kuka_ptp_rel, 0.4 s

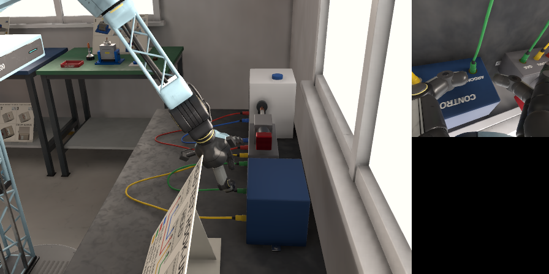R joints 26 67 12 84 -134 -20 27, 872 -144 107, 39 30 -87, -2 95 32, 44, tips 0 -35 158, 30 121 161, 0 33 160, -30 125 156. Torso joints 769. Camera 910 -1201 749, -10 90 -43, 100 9 -4

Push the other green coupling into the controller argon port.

PTP_REL {A1 -9.67, A2 -11.89, A3 -9.64, A4 10.47, A5 -3.89, A6 2.20, A7 11.17}
GRIP(48.0)
SET_index({index_x 0.0, index_y -1.2, index_z 1.1})
SET_torso({t1 -1.1})
